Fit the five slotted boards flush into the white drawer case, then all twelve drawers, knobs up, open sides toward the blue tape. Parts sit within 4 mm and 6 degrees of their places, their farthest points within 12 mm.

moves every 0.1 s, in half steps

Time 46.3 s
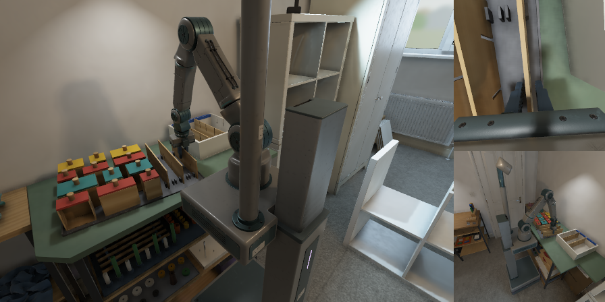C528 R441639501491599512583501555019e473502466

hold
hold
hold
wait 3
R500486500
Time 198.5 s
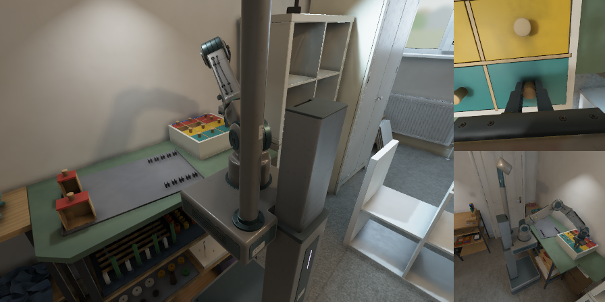C528 R498626566499600500576501565019e487520494

hold
R500502497
hold
hold
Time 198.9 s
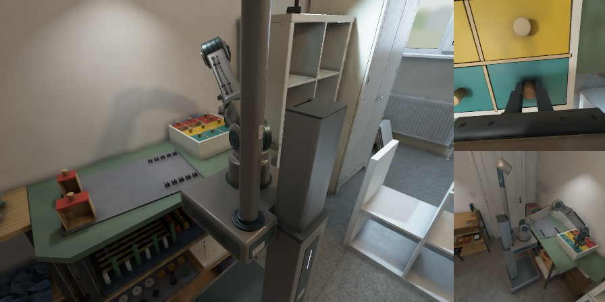C528 R498626566498600500576501565019e487520494

R500502500499498498522
hold
R500500500500500500500
hold
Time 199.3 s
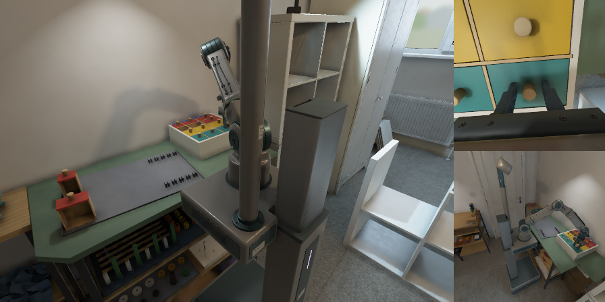C528 R498627566499600499576501565041e487520494

hold
hold
hold
hold
R500482500
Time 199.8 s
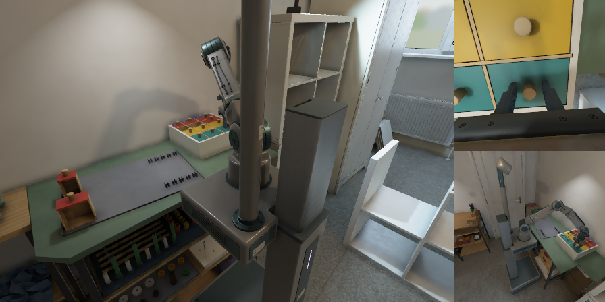C528 R498626566499600500576501565041e487520494

R499462498
R485446489
R466440478
R438450456500498500500
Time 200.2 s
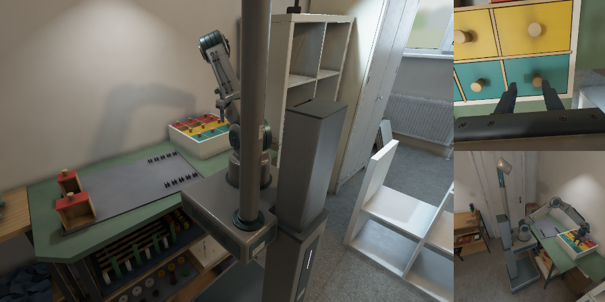C528 R495616564499600500576501565041e486514489

R416466440500494500500
R401482429501490502500
R394494427502484503500e462468438
R396498425502478503500
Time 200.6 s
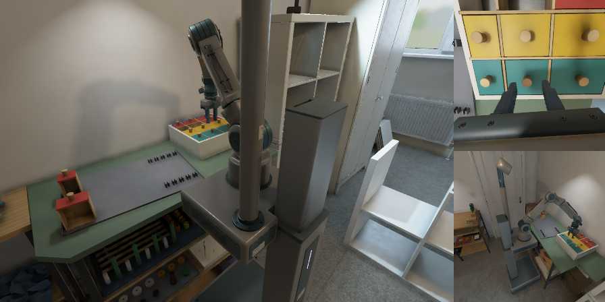C528 R472612547497600501569501572041e479505475

R397498427502472503500
R397498427502468503500
R395498428502468506500
R395496428502468506500
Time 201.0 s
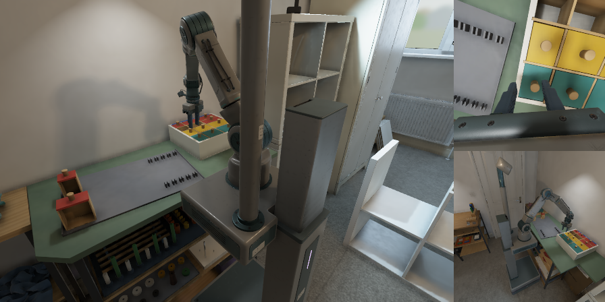C528 R450611531494600502551501586041e475500464

R397496427502466506500
R396496425502466506500
R394494427502466506500e477496462
R395494428502466506500
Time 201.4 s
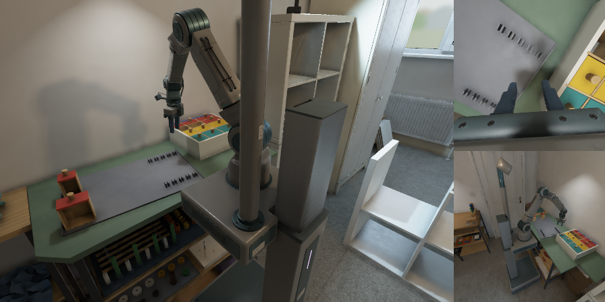C528 R428610515489599502527501596041e471498456

R397494427502466506500
R397494427500468507500
R396494425500468507500
R396496425499466506500
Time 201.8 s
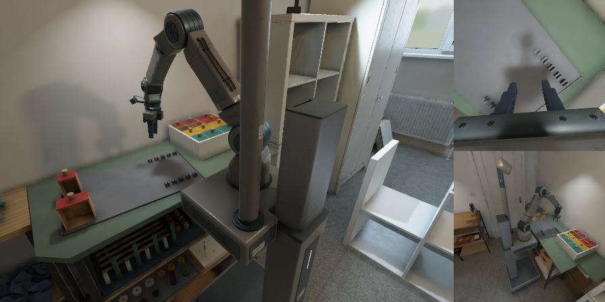C528 R406609499485599500503501600041e466499450

R396496425499466506500
R396496425500466507500e463518480
R396494425500466507500e460522480
R397496424498466507500e459526485
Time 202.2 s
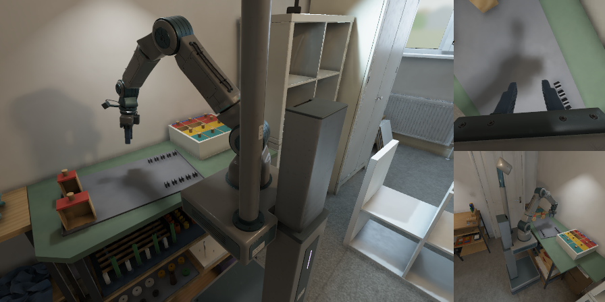C528 R384607482481598495477501597041e459503446

R397496424498468507500
R397498424498468507500
R396498423499468506500
R397498424498472504500
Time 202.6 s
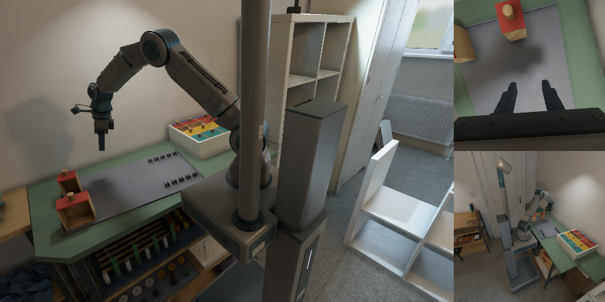C528 R362607466479597489455501589041e449511443

R396500423498478504500
R397504424498484504500
R401508426500490503500
R418520439500494503500
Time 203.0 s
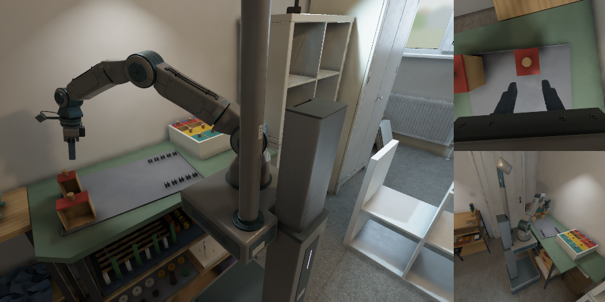C528 R341608450479597485446501584041e436525439

R438530453
R464530474
R483524487
R496514498
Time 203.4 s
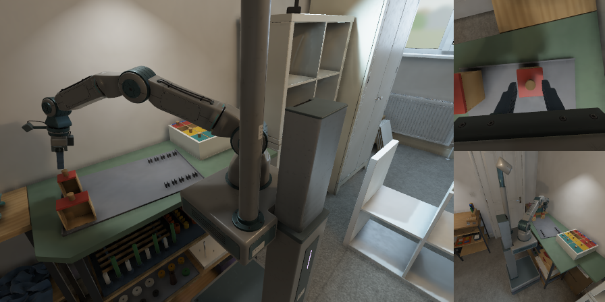C528 R334614444479597485445501584041e430536437

R500504500
hold
hold
R501510502
R501524502
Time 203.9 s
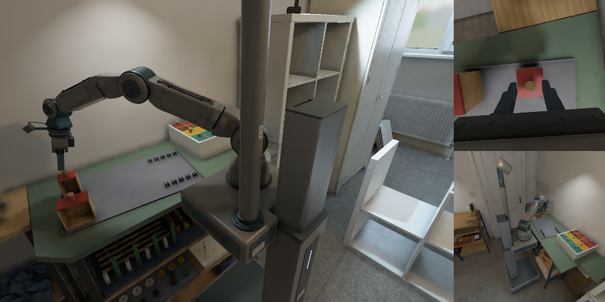C528 R334615445478596485445501584041e430536437

R500538500
R498542501500500500492
R500534500
R501522502
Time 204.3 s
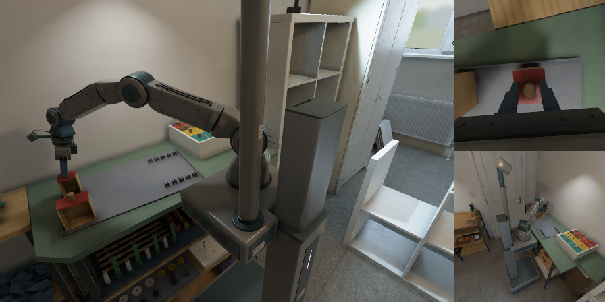C528 R334623445479596485445501584033e428540437

hold
R500502500
R500500500501500502466
hold
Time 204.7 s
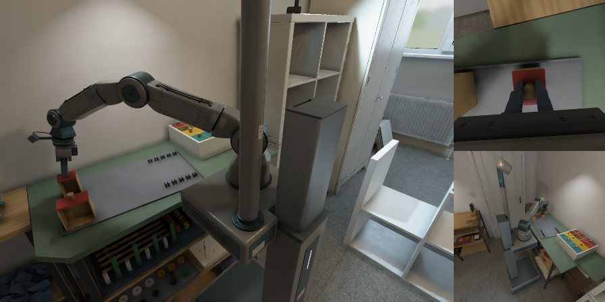C528 R334624445478596485445500584019e428540437

R500500500500500500500
hold
hold
hold
R500484500
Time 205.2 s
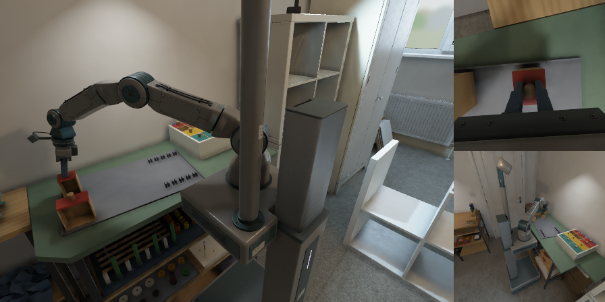C528 R334624445478596485445501584019e428540437

R502466503e507482492
R511442512e515466497
R522430523e525454507
R541424552500506500500e537436517
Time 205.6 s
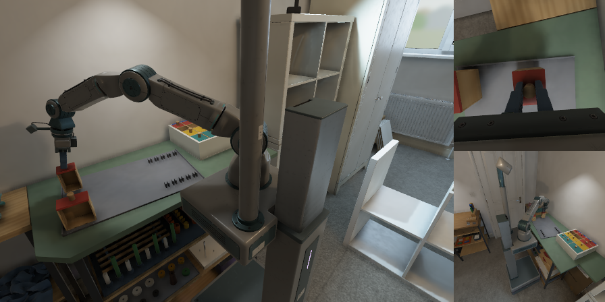C528 R336614447478596485445500584019e431534437

R559428573500516500500
R569442583500530500500
R568458586500542500500
R562472581500552500500
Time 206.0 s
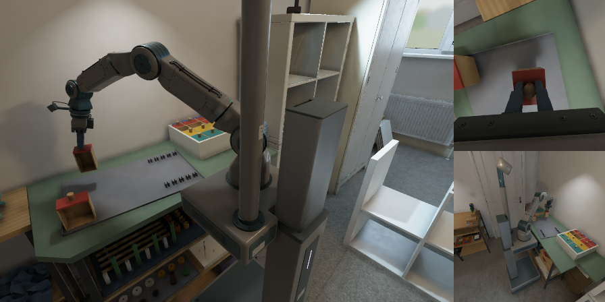C528 R349601464475596490464500593019e442518441

R555480571500556500500
R553488565500558500500
R552492564500558497500
R552494564500558497500
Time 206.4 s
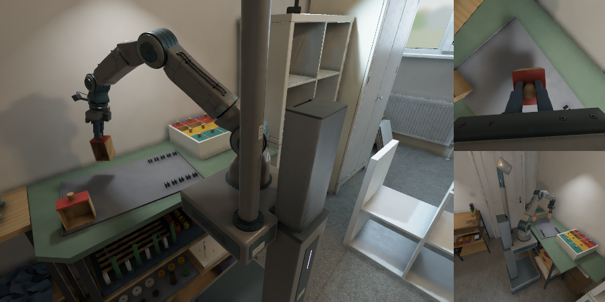C528 R361599479474597501506501600019e448510440

R552494564500560500500
R553496565500560500500e508488484
R553496565502558499500
R552496564502558499500
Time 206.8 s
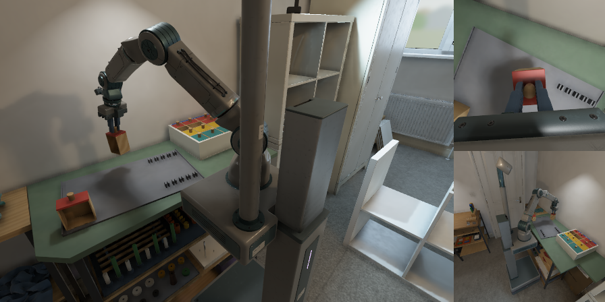C528 R372598493478597512548501588019e450508438

R553494563500558500500
R556494563500558500500
R553494563500560500500
R552494561500560500500
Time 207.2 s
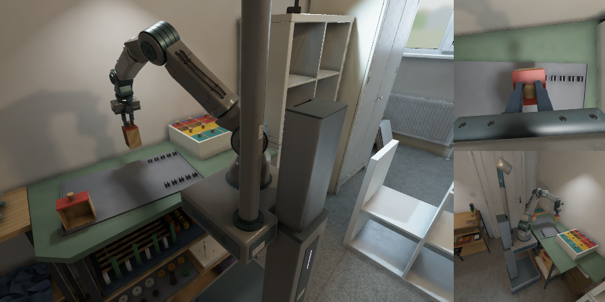C528 R383597506485597520581501559019e450508438

R554492560500558500500
R555492561500558500500
R555492561500558500500
R555494561500558500500
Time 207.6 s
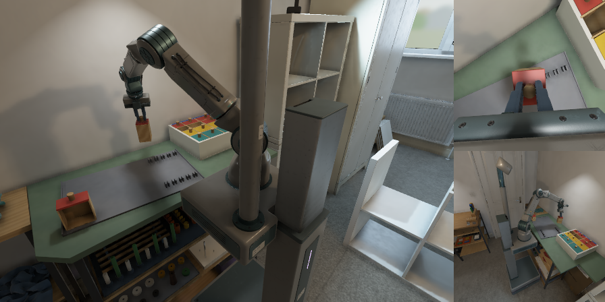C528 R394596520495597524598501519019e448510440

R557494560500558500500e480528517
R555492559500558500500e481530521
R553494558500558500500
R553494558500560500500
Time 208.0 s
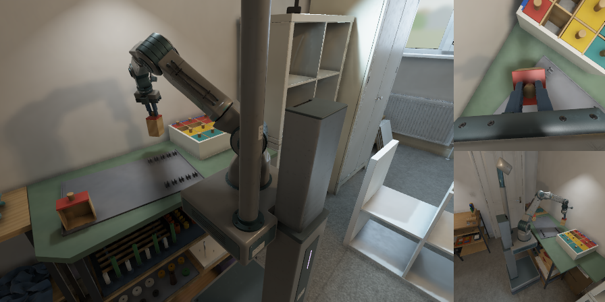C528 R406595533506597523597500475019e444516445

R555494559500558500500
R559494563500556500500
R564496570500554500500
R570498578500546500500
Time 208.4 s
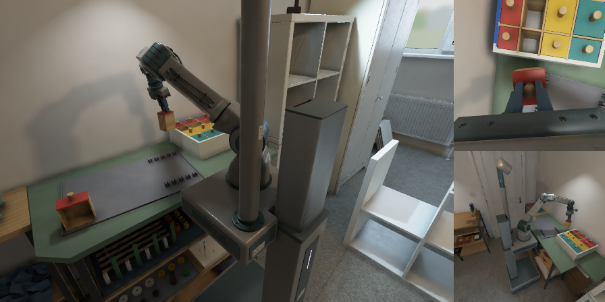C528 R419594547515597518577499437019e443523456

R573498583500536500500
R566506576500522500500
R552516561
R533520538
